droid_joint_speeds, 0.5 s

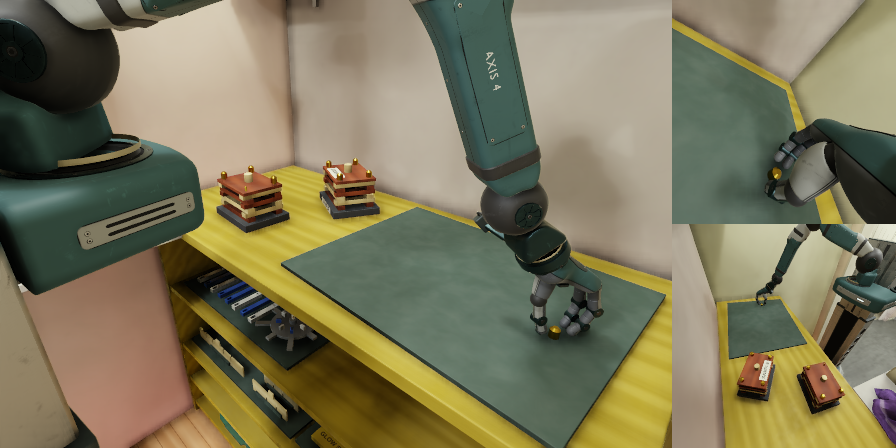R joints 48 61 96 -14 0, 472 -437 31, 0 0 -100, 67 -74 0, 27, tips 15 25 124, 24 67 126, 7 68 125. Torso joints 756. Base. Camera -106 -461 424, 72 55 -42, 60 -80 -1

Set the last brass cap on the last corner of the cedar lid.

[0.00, 0.02, -0.01, 0.00, 0.00, 0.89, 0.000, 0.012, 0.000, 0.000, -0.019, 0.000, 0.000, -0.015, 0.000, 0.000, 0.000, 0.000, 0.000]
